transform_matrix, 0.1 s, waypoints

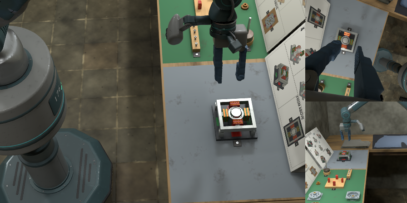R 673 -92 195, 2 -36 -93, -100 -3 -1, 40. Base. Camera 520 -824 1184, -3 55 -83, 100 0 -4
matrix: 0.025 -1.000 0.020 0.673 -0.932 -0.030 -0.360 -0.092 0.361 -0.009 -0.933 0.195; gripper: 0.040
base: 0.000 0.000 0.000

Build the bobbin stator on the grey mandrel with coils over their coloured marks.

matrix: 0.023 -1.000 0.011 0.673 -0.933 -0.025 -0.360 -0.089 0.360 -0.002 -0.933 0.194
